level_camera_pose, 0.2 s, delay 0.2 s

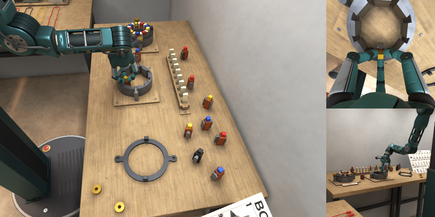R -126 586 618, 4 100 4, 37 3 -93, 13, tips 0 -15 151, 14 8 152, -11 6 151. Base. Camera 665, 4 78 62, 100 -5 0
R469646404504600504537503407013t500500500i500500500m500500500 B500500500

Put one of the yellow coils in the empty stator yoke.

R469647405504600504537503407016t500499500i501501500m498501500
